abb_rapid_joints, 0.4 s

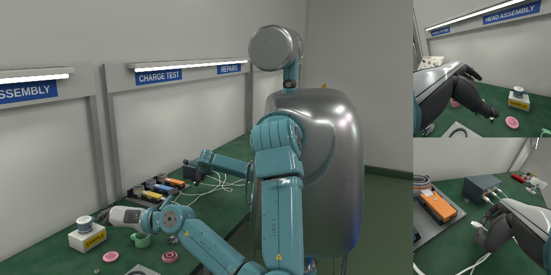R joints 16 12 -5 93 -27 -85 95, 496 -387 34, 33 -1 -94, 6 -100 3, 2, tips 19 34 106, 19 57 108, 7 45 63. L joints -12 31 1 132 3 -40 74, 469 277 207, 65 -44 -62, -74 -55 -39, 57, tips 15 3 125, 15 -96 125, 7 -44 74. Torso joints 361. Base. Camera -34 907 656, 34 -90 -26, -94 -34 -2
T_ROB_R: MoveAbsJ [15.5,11.9,-4.5,93.3,-26.7,-85.4,95.1], vmax, fine, tool0;
T_ROB_R: g_MoveTo 2.0;
T_ROB_R: Set_thumb [18.5,34.0,106.0];
T_ROB_R: Set_index [19.4,57.2,108.0];
T_ROB_R: Set_middle [6.6,44.9,62.5];
T_ROB_L: MoveAbsJ [-11.7,31.1,1.3,131.7,2.8,-39.8,73.6], vmax, fine, tool0;
T_ROB_L: g_MoveTo 57.2;
T_ROB_L: Set_thumb [14.9,2.6,124.8];
T_ROB_L: Set_index [15.0,-95.6,125.4];
T_ROB_L: Set_middle [6.6,-43.7,74.4];
Set_torso [361.3];
Set_base [0.0,0.0,0.0];

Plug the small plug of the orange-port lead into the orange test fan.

T_ROB_R: MoveAbsJ [26.2,9.9,-12.2,77.7,-29.6,-92.6,112.1], vmax, fine, tool0;
T_ROB_R: g_MoveTo 0.0;
T_ROB_R: Set_thumb [18.5,39.5,103.5];
T_ROB_R: Set_index [19.2,51.2,104.5];
T_ROB_R: Set_middle [6.5,44.9,62.4];
T_ROB_L: MoveAbsJ [-11.8,31.1,1.3,131.7,2.8,-39.7,73.6], vmax, fine, tool0;
T_ROB_L: g_MoveTo 57.3;
T_ROB_L: Set_thumb [14.9,2.7,124.7];
T_ROB_L: Set_index [15.1,-95.5,125.4];
T_ROB_L: Set_middle [6.6,-43.7,74.5];
